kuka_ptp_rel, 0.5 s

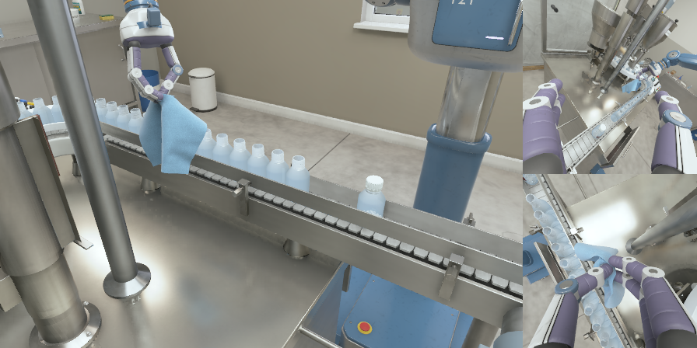R joints 135 38 64 0 -62 -6, 638 -439 617, 24 36 -90, 91 -41 7, 0, tips 0 -4 143, 12 6 145, -12 7 146. L joints 167 13 126 99 -47 -27, 563 80 785, 57 -77 -29, -65 -64 41, 126, tips 0 75 145, 12 -74 147, -12 -74 147. Torso joints 845. Camera 1087 101 849, -70 -49 -52, -56 83 -2

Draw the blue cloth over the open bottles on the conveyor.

R: PTP_REL {A1 -2.86, A2 1.31, A3 -5.62, A4 2.71, A5 -8.51, A6 -12.28}
R: SET_thumb({thumb_x 0.0, thumb_y -12.1, thumb_z 9.1})
R: SET_index({index_x 0.0, index_y 10.0, index_z 5.1})
R: SET_middle({middle_x 0.0, middle_y 10.0, middle_z 6.1})
L: PTP_REL {A1 -0.02, A2 -0.10, A3 -0.02, A4 0.06, A5 -0.05, A6 0.01}
